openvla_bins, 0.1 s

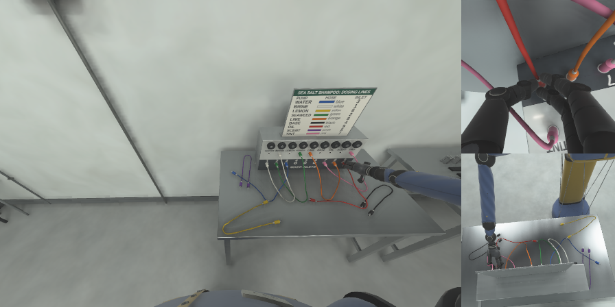R 827 86 1084, 3 -10 99, -94 -34 -1, 0, tips 0 -11 176, 15 12 179, -15 7 177. Base. Camera 1746, -1 -73 -68

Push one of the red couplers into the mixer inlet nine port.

128 127 129 128 128 128 0 128 128 128 128 128 128 128 128 128 128 128 128
